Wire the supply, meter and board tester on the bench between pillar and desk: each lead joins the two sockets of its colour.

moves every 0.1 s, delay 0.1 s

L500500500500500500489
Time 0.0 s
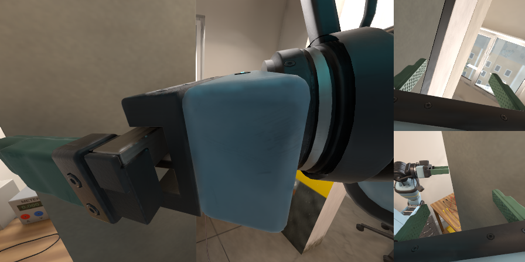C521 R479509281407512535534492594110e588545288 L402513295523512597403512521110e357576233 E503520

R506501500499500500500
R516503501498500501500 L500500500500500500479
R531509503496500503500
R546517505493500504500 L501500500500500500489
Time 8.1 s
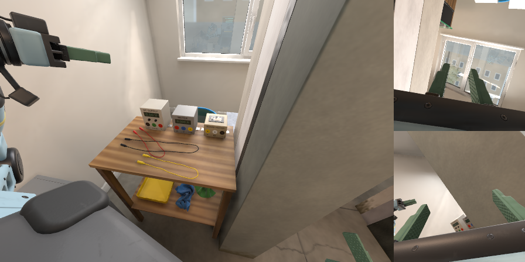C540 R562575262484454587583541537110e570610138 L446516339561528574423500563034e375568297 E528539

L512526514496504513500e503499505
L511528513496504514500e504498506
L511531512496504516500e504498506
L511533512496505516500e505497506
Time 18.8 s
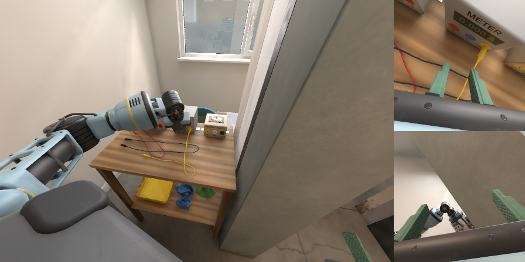C540 R562575262484454587583541537110e570610138 L477606379500592539599494516034e410563323 E528539

L462500478499467502500
L461500477499467502500
L461501476499467502500
L463501477499467502500
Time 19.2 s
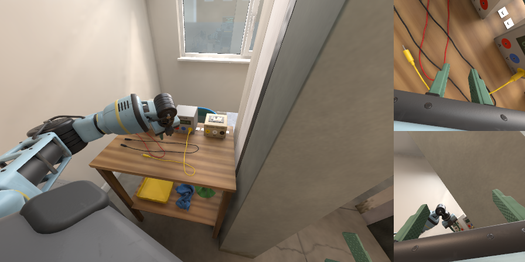C540 R562575262484454587583541537110e570610138 L460606369479592533579496561034e402563320 E528539

L465502478499469502500
L467505479499472502500e484492493
L471513481499477501500e485492493
L476520484499483501500
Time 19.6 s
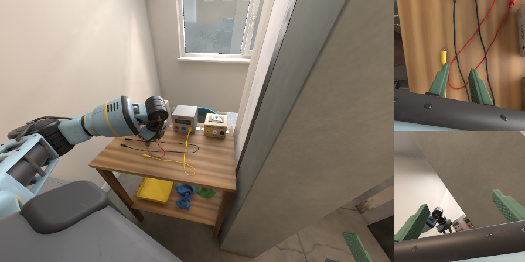C540 R562575262484454587583541537110e570610138 L444607360465592519545499589034e396562317 E528539

L483521488499489501500
L490516493499494500500
L496508497500497500500
L498503499500499500500
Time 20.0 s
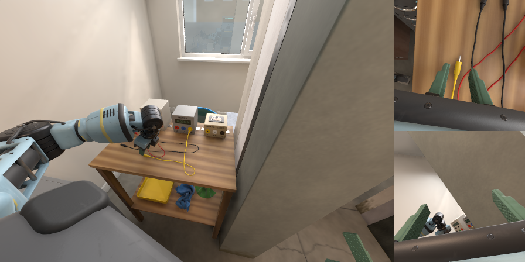C540 R562574262484454587583541537110e570610138 L438615355462592512531500595034e391562314 E528539

hold
L500500500
L501501500500500500485
L501507500
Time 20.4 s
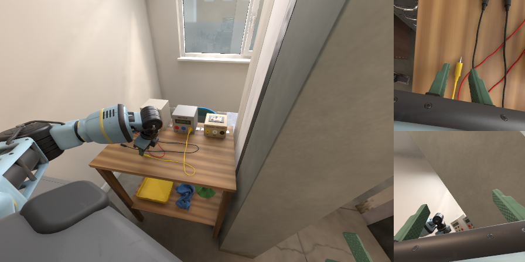C540 R562574262484454587583541537110e570610138 L438616355462591512530500595032e390562313 E528539

L500514500
L500516501
L500514500
L499509497
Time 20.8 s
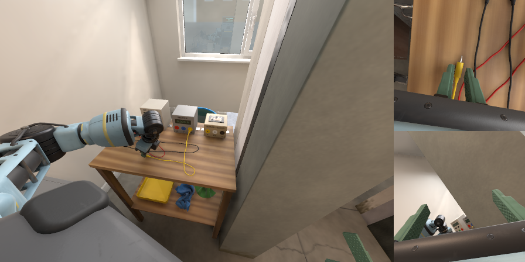C540 R562575262484454587583541537110e570610138 L438621355461591512530500595019e391564313 E528539

L499503494
L499504496
L499507499
L500506500
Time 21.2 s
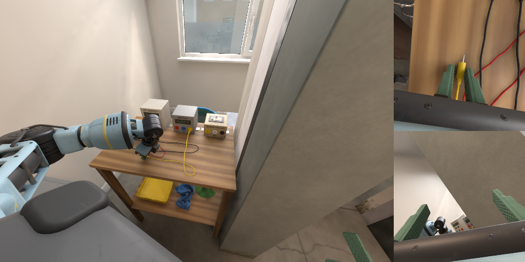C540 R562575262484454587583541537110e570610138 L437624354461591512530500595019e390565313 E528539

hold
L500502500500500500481
hold
hold
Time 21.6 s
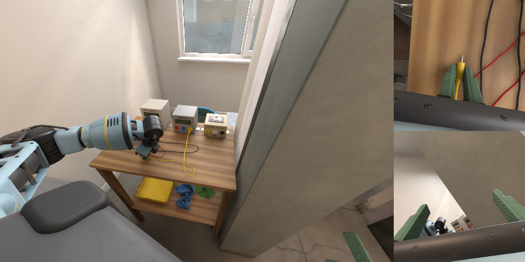C540 R562575262484454587583541537110e570610138 L437624354461591512530500595012e390565313 E528539

hold
hold
hold
L502492501500502500500
L506482502500506500500
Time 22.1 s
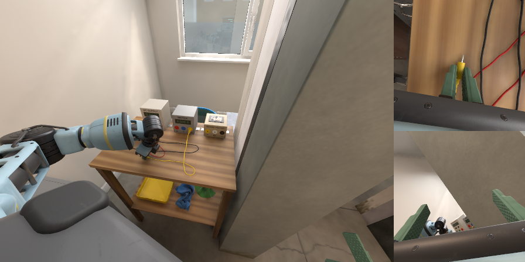C540 R562575262484454587583541537110e570610138 L437624354461591512530500595011e390565313 E528539

L513472504500510499500
L522469507501515499500
L536478511501521499500
L549489514501526499500
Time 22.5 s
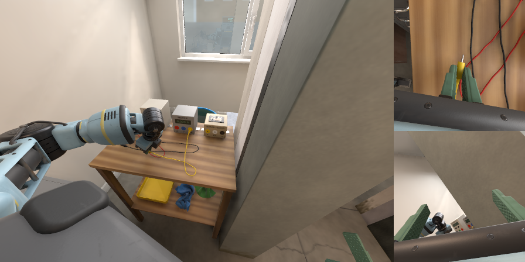C540 R562574262484454587583541537110e570610138 L443614356465592519544499590011e392563315 E528539

L557497516501529498500
L561499517502531497500
L561500516502531498500
L562500516501531498500
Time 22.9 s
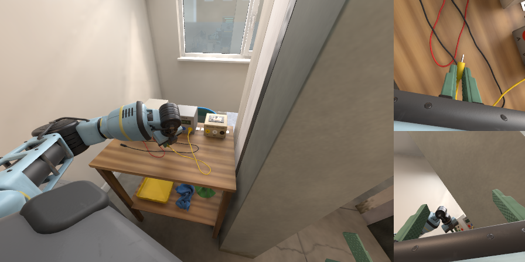C540 R562575262484454587583541537110e570610138 L467611362478592533578496563011e406565321 E528539

L562500516501530497500e534498511
L562500515502531497500
L557500514502529497500
L549502515501525498500
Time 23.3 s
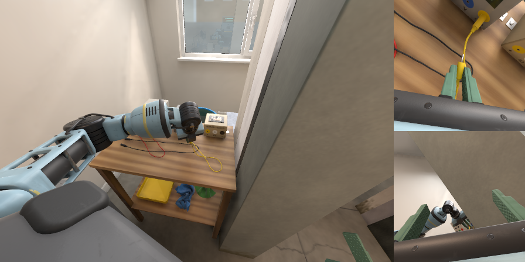C540 R562574262484454587583541537110e570610138 L495611369499592540598493520011e421564326 E528539

L536506519500521498500
L524511521500516498500
L512511520500510499500
L505510516500506499500
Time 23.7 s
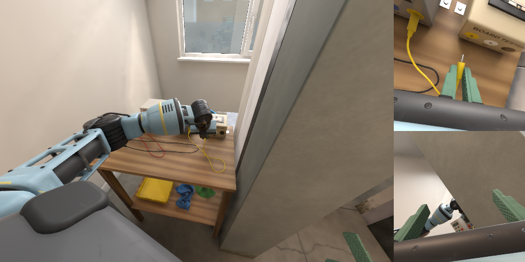C540 R562574262484454587583541537110e570610138 L511613377514591539599490488011e432565327 E528539

L501506509500503499500
hold
hold
hold
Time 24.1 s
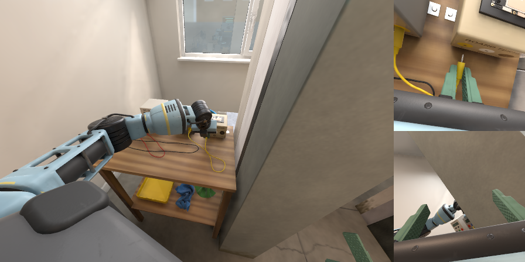C540 R562574262484454587583541537110e570610138 L513616381517591538598489482011e434566327 E528539

L501500505
L502500509
L502500509
L501500509
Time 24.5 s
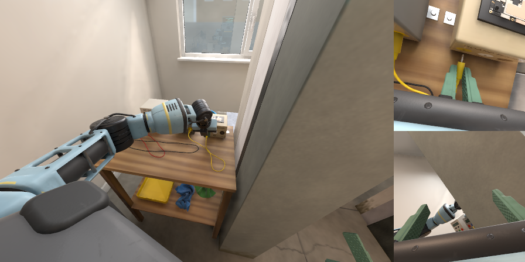C540 R562574262484454587583541537110e570610138 L514616384517591538598489482011e436566327 E528539

L501499511
L502499512
L502499514501500500500
L502499514
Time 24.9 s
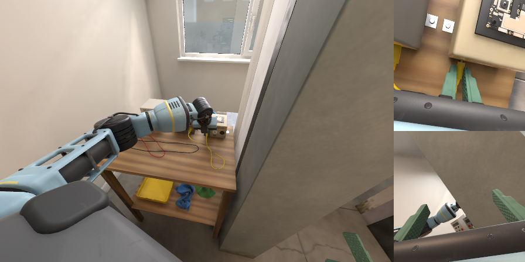C540 R562574262484454587583541537110e570610138 L514616388517592537598489482011e439565328 E528539

L502499512
hold
hold
L500499504
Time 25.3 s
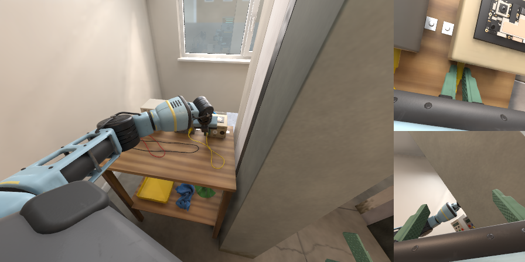C539 R562574262484454587583541537110e571610138 L515616389516592536598490482011e441565328 E528539

L499500500
L500500498
hold
L500499499
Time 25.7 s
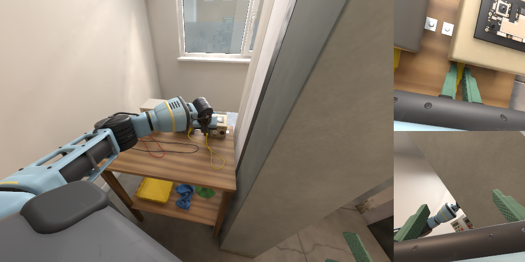C540 R562574262484454587583541537110e570610138 L514616388517591538598489482011e439565327 E528539

hold
L500499499500500500523
hold
hold
hold
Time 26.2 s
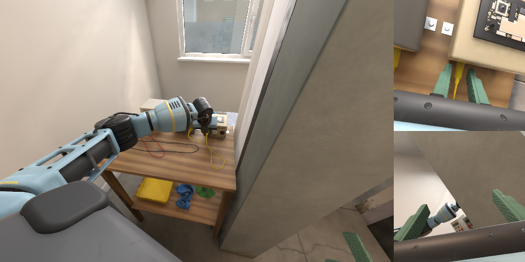C540 R562574262484454587583541537110e570610138 L514616388517591538598489482033e439565328 E528539

hold
hold
L499493495
L496485490
L487478487500497500500
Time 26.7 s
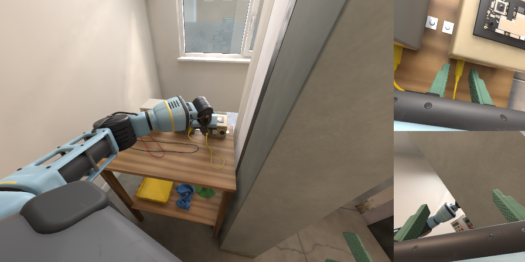C540 R562574262484454587583541537110e570610138 L514613386517591538598489482034e438565328 E528539

L475476487500494501500
L459485496500491502500
L446495506500487502500
L441500510500486502500
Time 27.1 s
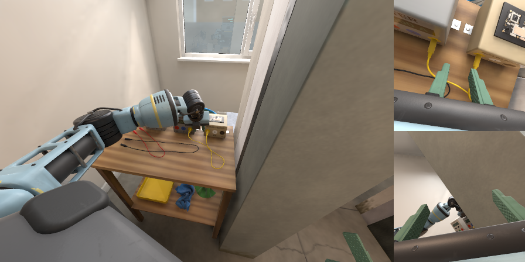C540 R562575262484454587583541537110e570610138 L500606384511591540599491493034e427561328 E528539

L439500511501485502500
L440500510501485502500
L440500510500485502500
L439500510500485503500
